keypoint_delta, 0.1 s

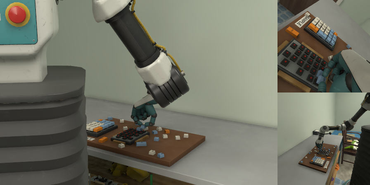R 15 430 1295, 0 100 0, -83 0 55, 4, tips 17 31 107, 18 58 108, 7 44 72, -9 40 64, -21 39 58. Base. Camera 485, 0 22 97, 100 1 0

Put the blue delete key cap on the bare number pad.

R501503499496500502503500497t500501500i500499499m500500500r500500500l500500500 B500500500
